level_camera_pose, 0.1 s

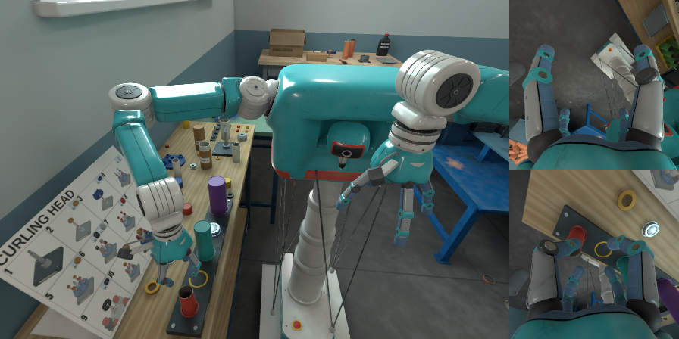R -168 536 365, 0 100 -1, 29 1 96, 53, tips 0 -33 123, 33 0 123, 0 33 123, -33 0 123. L 229 308 336, 0 100 0, -100 0 6, 126, tips 0 73 123, 73 0 123, 0 -73 123, -73 0 123. Base. Camera 663, 1 57 82, 100 -2 0
R458634341500600499529501596053t500500500i500500500m500500500r500500500 L557577334500600500400500506126t500500500i500500500m500500500r500500500 B500500500

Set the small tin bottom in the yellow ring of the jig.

R453634350501600499503501600053t500501500i500500499
